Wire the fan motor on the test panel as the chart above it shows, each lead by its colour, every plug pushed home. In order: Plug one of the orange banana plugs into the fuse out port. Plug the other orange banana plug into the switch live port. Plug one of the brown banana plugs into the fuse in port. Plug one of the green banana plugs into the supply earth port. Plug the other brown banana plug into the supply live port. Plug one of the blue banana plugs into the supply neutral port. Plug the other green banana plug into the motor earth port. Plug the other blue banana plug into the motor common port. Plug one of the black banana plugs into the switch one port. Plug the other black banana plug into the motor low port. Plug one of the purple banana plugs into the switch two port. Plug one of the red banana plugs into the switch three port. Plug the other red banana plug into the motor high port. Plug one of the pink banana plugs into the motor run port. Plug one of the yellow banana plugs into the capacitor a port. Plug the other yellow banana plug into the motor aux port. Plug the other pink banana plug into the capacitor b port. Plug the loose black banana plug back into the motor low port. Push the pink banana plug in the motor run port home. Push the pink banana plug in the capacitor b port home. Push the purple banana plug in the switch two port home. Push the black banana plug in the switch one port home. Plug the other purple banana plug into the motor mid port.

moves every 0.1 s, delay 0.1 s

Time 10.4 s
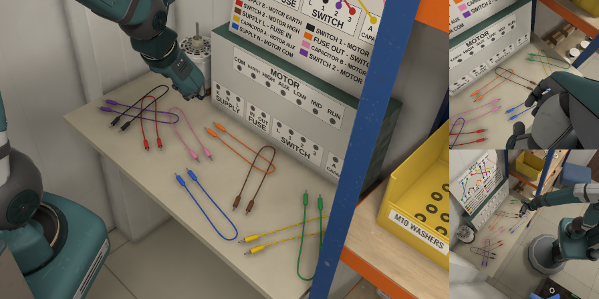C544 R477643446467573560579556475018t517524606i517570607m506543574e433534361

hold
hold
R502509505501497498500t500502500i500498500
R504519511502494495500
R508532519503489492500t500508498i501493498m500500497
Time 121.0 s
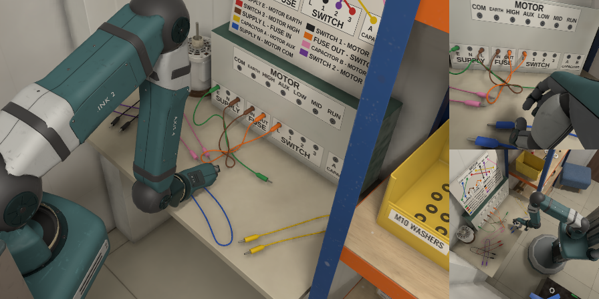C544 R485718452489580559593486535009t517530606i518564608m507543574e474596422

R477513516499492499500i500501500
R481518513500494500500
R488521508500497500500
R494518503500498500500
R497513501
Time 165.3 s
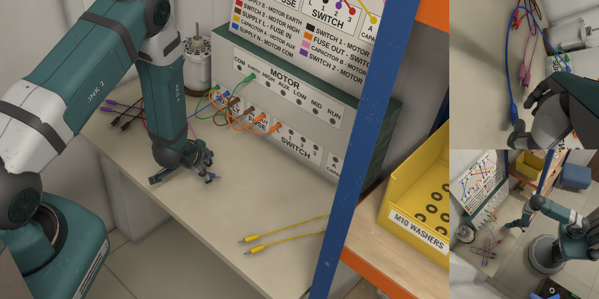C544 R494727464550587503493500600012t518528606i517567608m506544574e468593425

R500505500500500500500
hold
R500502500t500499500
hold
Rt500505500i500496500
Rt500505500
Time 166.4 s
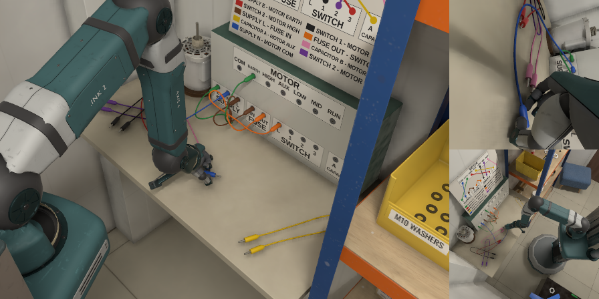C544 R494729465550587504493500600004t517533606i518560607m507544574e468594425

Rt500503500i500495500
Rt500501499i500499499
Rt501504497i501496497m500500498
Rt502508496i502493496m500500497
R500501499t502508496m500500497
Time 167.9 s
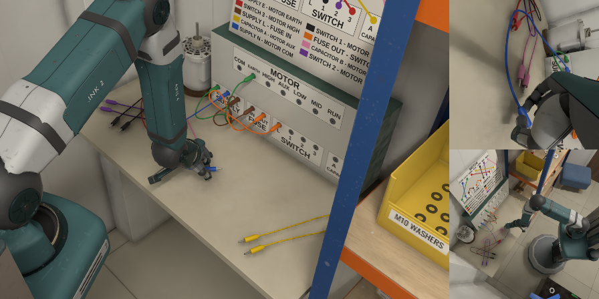C544 R494724464550587503493500600001t517535606i518558607m507544564e467588424

hold
hold
hold
R500492500
R500481501t501506497i501494498
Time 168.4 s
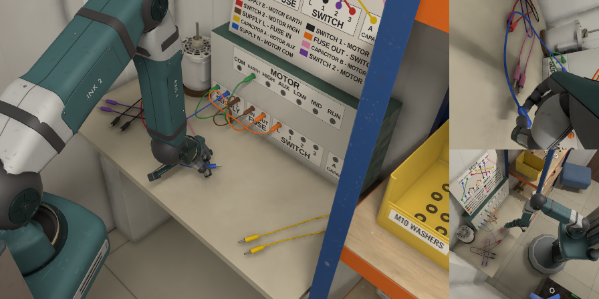C544 R494722464550587503493500600001t517535606i518558607m507545563e467586423

R500469505497497499500t501508496i501493497
R501461511494494498500i501492497
R502459524487487496500t502510495i502491496
R502462535481480495500
R502465543478475494500
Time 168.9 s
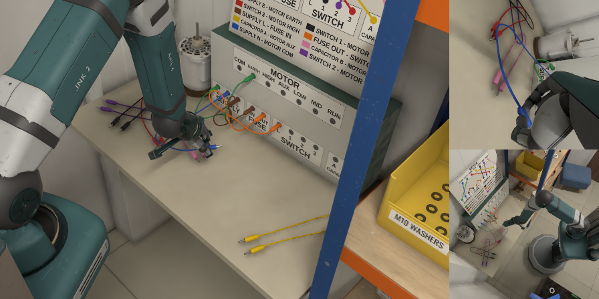C544 R495703473554584498476517596001t518535606i519556607m507545563e460571417

R502466546478473494500t501512494i501490495
R502467547478472495500t502514492i502489493
R503469546478472496500t502516491i502487492
R507475545481476498500t502517490i503486491
R513481542486481499500t503519488i504483489
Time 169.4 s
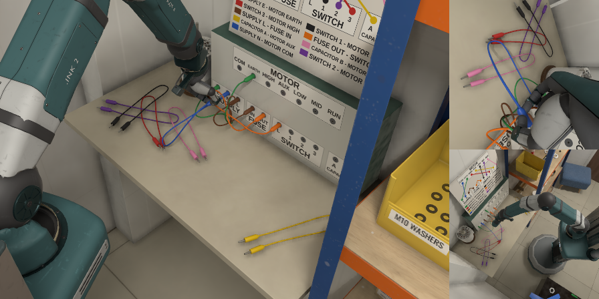C544 R496688494563578497442550565000t517535606i519556607m507545563e456574421

R518490535492490500500
R520498527497497500500
R518503518
R513502512
R506501506
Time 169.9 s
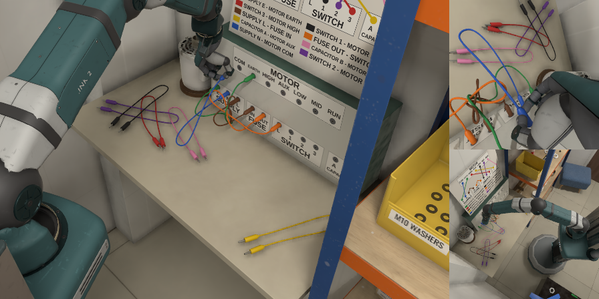C544 R505685510564577496435556551000t517535606i519556607m507545563e460588427

R502500502t502515491i503486491m500501499
Rt501511494i502490494
Rt501509496i502492496
hold
R501500500501502500500
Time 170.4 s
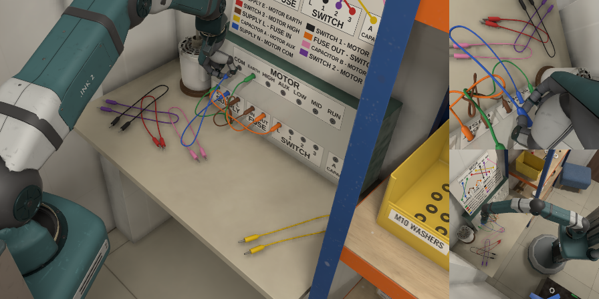C544 R506685510564577496436556552001t517535606i520556608m507546562e460589428

R502501501505506500500
R503502501508508499500
R504502502506505499500
R504501503
R503500504500501500500
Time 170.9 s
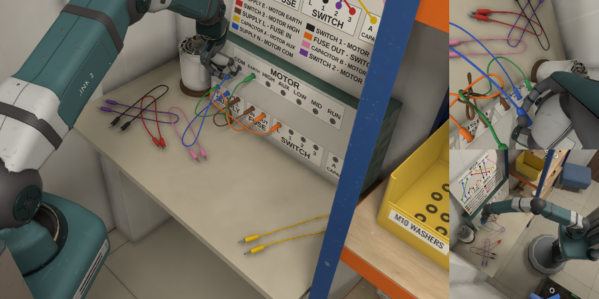C544 R507685511564576497440552561001t517535606i520557608m507546562e460588427

R503499503
R503497503
R502496504
R501498503
Rt502509495i500491495m500499501
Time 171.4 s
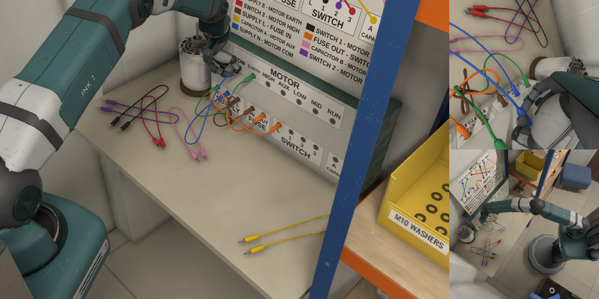C544 R508685513564577497441552561001t517535606i520557608m507546562e461589427

Rt503512494i501490494
Rt503514493i502488493
Rt503516491i503486491
R501499500502499499500t502512493i502489493m500501499
R501499501504497496500
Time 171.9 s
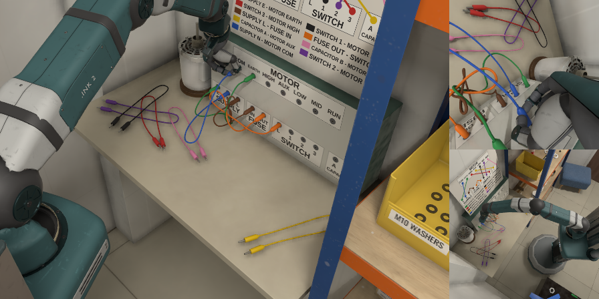C544 R508685513565576498441552561000t518536606i520557608m507545563e461589427

R501499501506495495500t501511494i501489494
R499500501506494494500t501512494i496490494
R500500501505496495500t501514492i495489492
R502499503t501516490i496487491m500499501
R504500504t501518489i496486490
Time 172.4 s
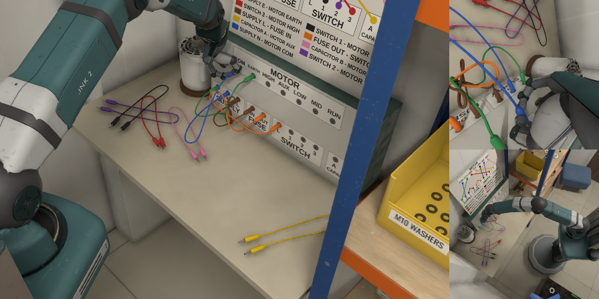C544 R509684514570571509441551562000t519535606i523556607m507545562e460584426

R506499506t502519488i499483489
R507499506
R508497506
R508497506
R509497507
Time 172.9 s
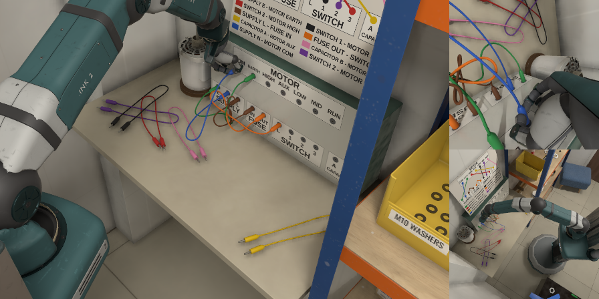C544 R511684516570571509440552562000t520536606i519557608m507545563e461587426

R508497506501501500500
R508497505
R507497504
R504498502
R502499500
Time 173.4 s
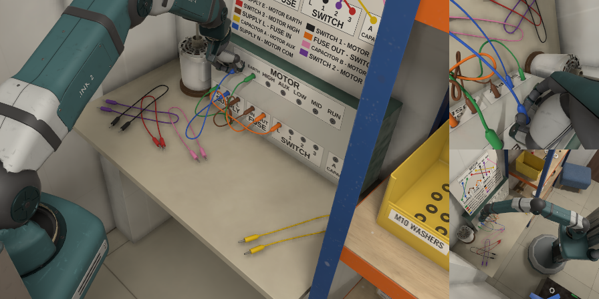C544 R511684516570571508441551562000t521536605i519557608m507545563e461588427

R499499500500500500500
R499499499500500500500
hold
hold
Rt500514492i502485490
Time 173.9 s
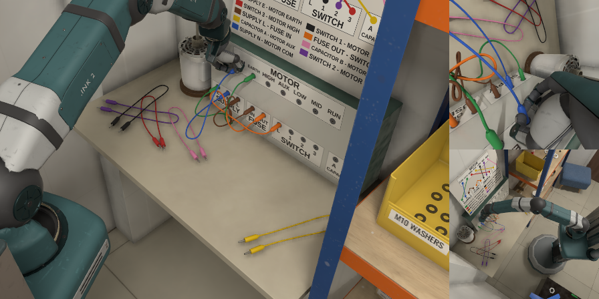C544 R511684516570571509441551562000t520536606i520557609m507545563e461587426

Rt500505498i501495497
Rt500499500i500501500
Rt500497500i499503500
Rt500494500i499505499
Rt499493501i499506499m500499505
Rt498496501i499504499m500498507
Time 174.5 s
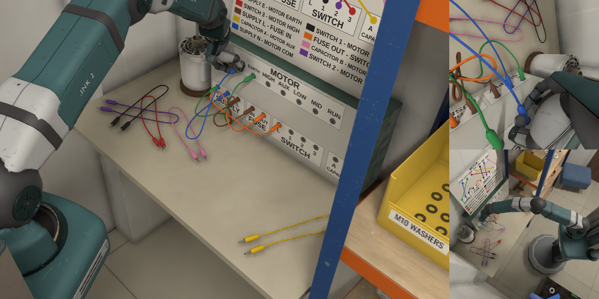C544 R511684516570571509441551562008t520531606i519563608m507544564e461587426

Rt498500500i499501499m500499508
R499499500m500500506
R495494500500499500500t499501500m500501504
R488488498500498500500
R478481493500497500500m500500502
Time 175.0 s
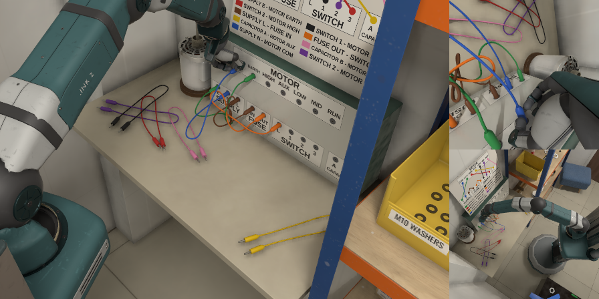C544 R509682516570571510440551561008t518531606i518564608m507544573e459584426

R468480486501497500500
R456491484505503503500
R448508484509510507500
R445522491513517512500
R446529498515520515500
